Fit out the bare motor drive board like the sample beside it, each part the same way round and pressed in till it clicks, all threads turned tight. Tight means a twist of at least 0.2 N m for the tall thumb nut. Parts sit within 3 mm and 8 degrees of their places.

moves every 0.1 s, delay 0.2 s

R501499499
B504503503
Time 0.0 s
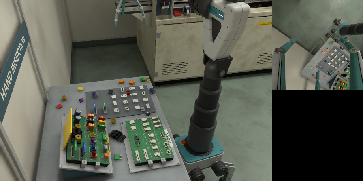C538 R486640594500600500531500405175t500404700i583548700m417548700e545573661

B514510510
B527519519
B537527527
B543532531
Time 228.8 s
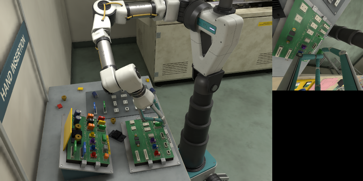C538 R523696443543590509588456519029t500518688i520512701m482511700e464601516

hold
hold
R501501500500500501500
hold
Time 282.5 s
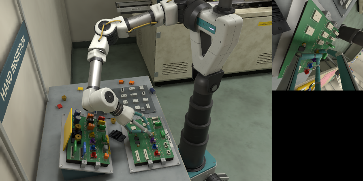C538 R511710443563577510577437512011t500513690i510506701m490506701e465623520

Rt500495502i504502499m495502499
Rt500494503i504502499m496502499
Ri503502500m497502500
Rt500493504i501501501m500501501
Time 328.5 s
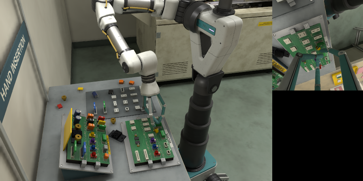C538 R518703452515594470574469440022t500517688i515508699m485509699e461593537

R502508500496511488500
R503512499497508491500
R503511498e500515510
R503507498e500507504
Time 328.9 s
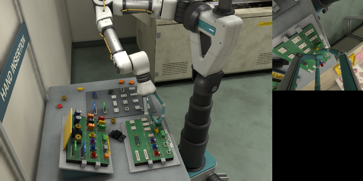C538 R519703453525589462557455432022t500517688i515508699m485509699e460601550

Re500502502
hold
hold
hold
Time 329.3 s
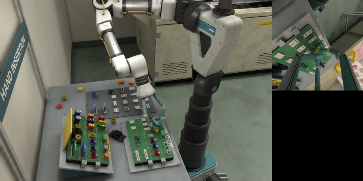C538 R519707452528587459551450430022t500517688i515508699m485509699e460604551

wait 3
R502504499500500499500
R503509498500501499500
R503514498499501498500
R503515497499502498500
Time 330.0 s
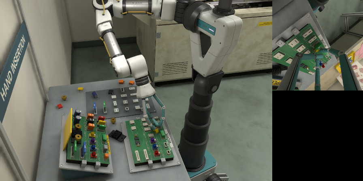C538 R519707452528587459551450430022t500517688i515508699m485509699e460604551

R504513498
R503509497
hold
hold
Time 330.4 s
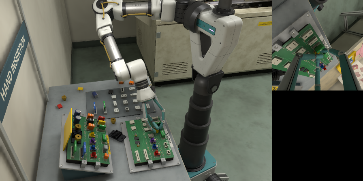C538 R520712451529586457548448429022t500517688i515508699m485509699e460608550

hold
R502500500
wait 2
Ri497498501m503499501
hold
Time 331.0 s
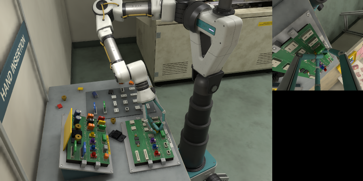C538 R520713451529585457548448429022t500517688i515509699m485509699e460610550

Rm503498501
Ri496498500m504497500
Ri496498500m505497499
Ri495498499m506497499
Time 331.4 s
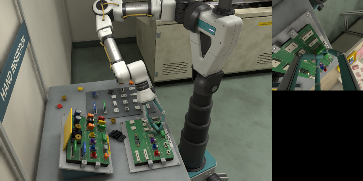C538 R520713451529585457548448429018t500517688i512507700m487508700e460610550

Ri494497499m507497498
Ri493497498m507496498
hold
Ri492497498m507497498
Rm508498498
hold
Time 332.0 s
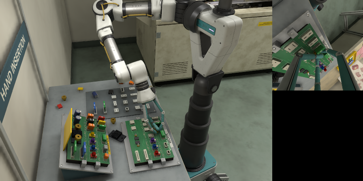C538 R520713451529585457548448429015t500517688i511506701m488506701e460610550

hold
R501496500
R501492500
R501488500e500491505
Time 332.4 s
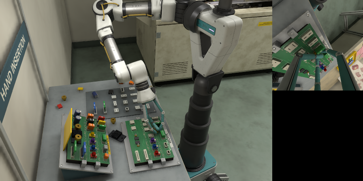C538 R520713451529585457548448429015t500517688i511506701m489506701e460610550

R501487499
R502490499
hold
hold
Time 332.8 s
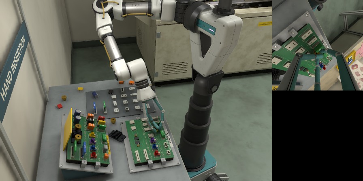C538 R520710451529585457548448429015t500517688i510505701m489506701e460607550

hold
hold
hold
hold
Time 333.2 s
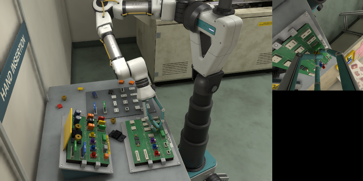C538 R520709451529586457548448429015t500517688i511504701m489505701e460607550

hold
R501482500
R500465501500499501500
R494455505500493505500
R488457510501485509500
R480470515502478513500
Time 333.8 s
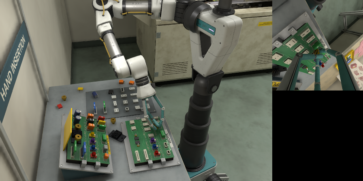C538 R520707451529586457548448429015t500517688i511504701m489505701e460604552

R475484519503473516500e503482515
R472495521503470517500e503487512
R472499522503468517500e503489510
R472501522504467516500e503492506
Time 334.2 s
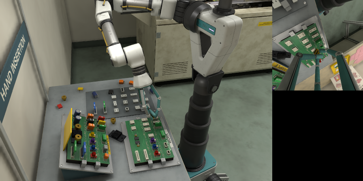C538 R514694455526589464567456440015t500517688i511504701m489505701e461597556

R471501522505466515500e502492505
R470502522506466514500
R471502522506466513500
R471502522506466512500
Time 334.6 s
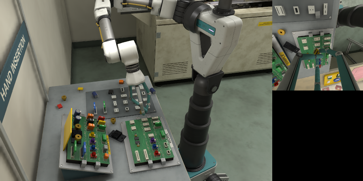C538 R505695462521594474588470464015t500517688i511504701m489505701e462593558

R471501522507465510500
R471501521507465509500
R471501521508465508500
R471502521508465507500e501494497
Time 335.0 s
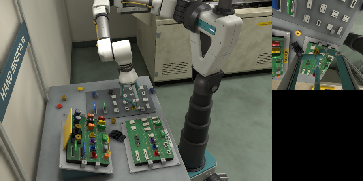C538 R494696471514598488599486503015t500517688i511504701m489505701e462591559

R472502522509465506500
R471502522510465505500
R471502522510464504500
R471502522510464503500
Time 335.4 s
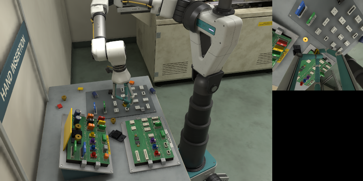C538 R484697479509600501591492540015t500517688i511504701m489505701e462590558

R471502522511465502500
R471502522512465501500
R471502522512465500500e500496492
R471502522513465498500
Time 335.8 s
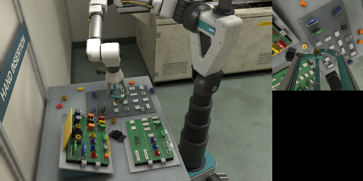C538 R475698486503599513573489567015t500517688i511504701m489505701e462589557

R471502522513466497500
R472503522514466496500
R471503521514467495500e498510497
R471503522515467494500e497514497
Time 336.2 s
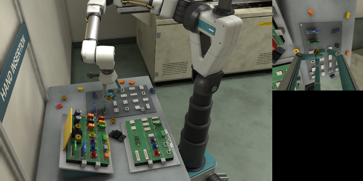C538 R464699494496597526543479588015t500517688i511504701m489505701e462588554

R471504522515468493500e498510496
R471507522516468492500e498507492
R473514521516470491500e497515492
R480529515512477493500e496528494
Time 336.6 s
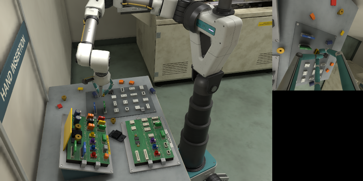C538 R454700502490592538507463593015t500517688i511504701m489505701e462590552

R489542510508486496500e495537491
R496546505
R499540501
R501528499
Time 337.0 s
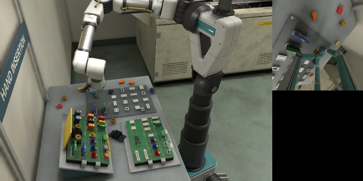C538 R445708509485586548475449582015t500517688i511504701m489505701e461597549

R501516499
hold
hold
hold
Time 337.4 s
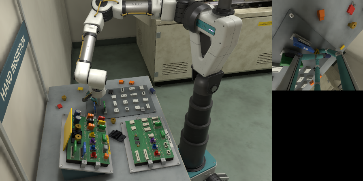C538 R444718509484585549473448581015t500517688i511504701m489505701e460605546

hold
Ri503502499m497502499
hold
hold
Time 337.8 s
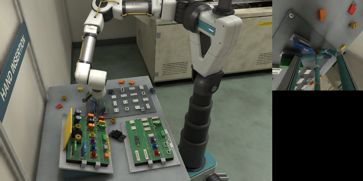C538 R444719509483585549473448581015t500517688i511504701m489505701e460605546

Ri505503500m495503500
Ri504503500
R502499500i503503500m498502500
hold
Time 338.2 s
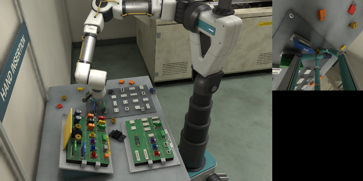C538 R444719509483586549473448581020t500517688i514506700m485508700e460605546

hold
hold
R500497501495500497500
R500495503489499495500
R498493505483499492500
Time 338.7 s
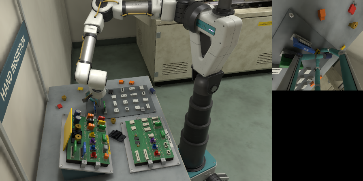C538 R444719510483586549473448581025t500517688i517509700m483510700e460605546

R498493507479498490500
R498493509475498488500
R498493509472497487500
R497492510469497487500
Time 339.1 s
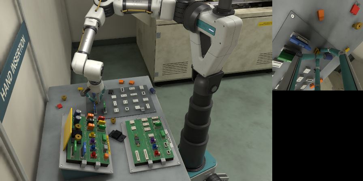C538 R444718510491594533468466588025t500517688i517509700m483510700e461604559

R496492510468497486500
R496492510467497486500
R495493510467498487500e532519556
R495494510468498488500
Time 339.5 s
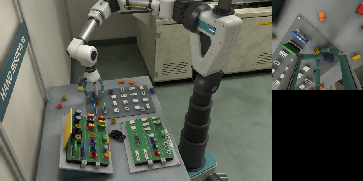C538 R444717511506600500462502593025t500517688i517509700m483510700e468607583

R495494510470498489500
R496495509472498491500
R497496508474498491500
R498497507476499492500
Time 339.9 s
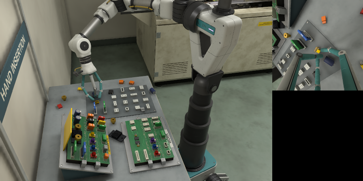C538 R443715512521592468463538585025t500517688i517509700m483510700e478612600

R498497506478499493500
R498498505480499494500
R499498504482499495500
R499499503484499495500
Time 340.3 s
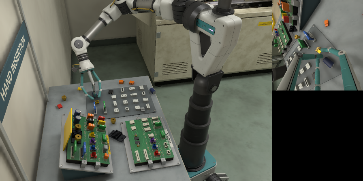C538 R443713513530578446467562571025t500517688i517509700m483510700e483618606

R500499502487500496500
R500499501491500497500
hold
R501498500
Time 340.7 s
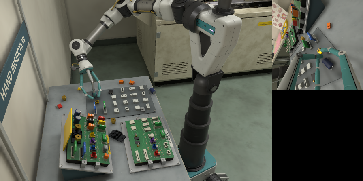C538 R442712513535566434470575559025t500517688i517509700m483510700e484623606

hold
hold
hold
Rt500498501i498499500m502499499
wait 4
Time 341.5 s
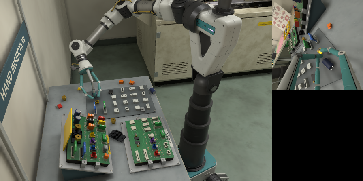C538 R442712513535564432471577557021t500515689i516508700m484509699e485624606

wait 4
R503503498
R504507496
R505511495500501501500
R505512494
R505511495
R504508496
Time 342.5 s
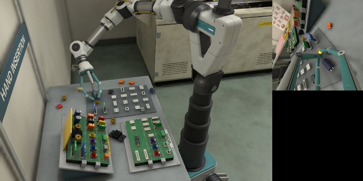C538 R443714512535564432471577557021t500515689i515508700m484509699e484625606

R502504497
hold
hold
hold
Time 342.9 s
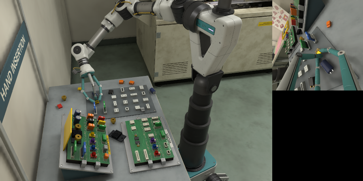C538 R443717511534564431471577557021t500515689i515508700m484509699e484626605

Ri496498500m503499501
hold
Ri496498500m503498501
Ri496498500m504498500
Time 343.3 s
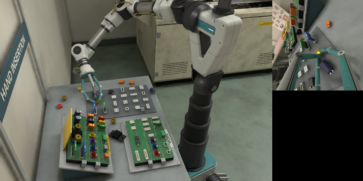C538 R443718511534564431471577557020t500515689i515508700m485509699e484626605

Ri496498500m504497499
Ri495498499m505497499
Ri493498498m506497499
Ri492499497
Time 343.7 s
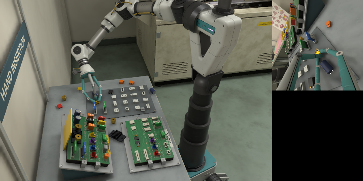C538 R443718511534564431471577557015t500515689i511505701m488507700e484626605

Ri491499497m508499498
Ri491500498m509500498
Ri491501498m510501498
hold
